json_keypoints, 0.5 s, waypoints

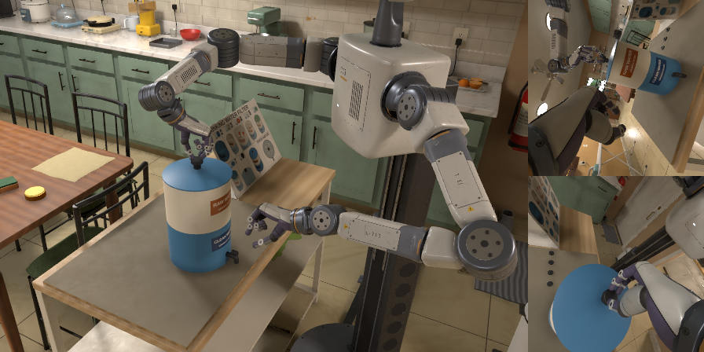R 513 -169 1173, 0 0 -100, -99 -13 0, 14, tips 14 32 125, 24 61 126, 6 61 124, -10 40 66, -21 39 60. L 435 139 1081, 65 -17 -74, -16 92 -35, 13, tips 15 -28 124, 15 -67 126, 6 -44 74, -10 -40 66, -22 -39 59. Base. Camera 722 1020 1776, -29 -82 -49, -95 32 3
{"right": {"points": [513.2, -168.9, 1293.3, 530.0, -166.4, 1173.3, 496.3, -170.8, 1173.3], "thumb": [13.7, 31.9, 124.7], "index": [23.6, 61.1, 125.6], "middle": [5.9, 60.8, 124.4], "ring": [-9.8, 40.1, 65.9], "little": [-20.9, 39.4, 59.6]}, "left": {"points": [357.6, 159.4, 1169.7, 432.7, 154.3, 1074.9, 438.0, 124.3, 1086.3], "thumb": [15.1, -27.6, 123.9], "index": [14.7, -66.7, 125.8], "middle": [6.2, -43.6, 73.8], "ring": [-9.7, -40.0, 66.0], "little": [-21.6, -38.9, 59.2]}, "base": [0.0, 0.0, 0.000]}

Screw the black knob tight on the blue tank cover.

{"right": {"points": [515.6, -168.6, 1289.2, 524.3, -184.1, 1169.3, 506.7, -154.5, 1169.1], "thumb": [15.7, 31.9, 123.8], "middle": [6.9, 61.9, 125.6], "little": [-20.6, 39.4, 59.7]}, "left": {"points": [358.8, 158.8, 1169.3, 433.8, 153.8, 1074.3, 439.1, 123.7, 1085.8], "thumb": [15.1, -27.5, 123.9], "index": [14.5, -67.1, 125.2], "middle": [6.1, -43.9, 73.3], "ring": [-9.8, -39.9, 65.9], "little": [-21.3, -39.0, 58.9]}, "base": [0.0, 0.1, 0.000]}
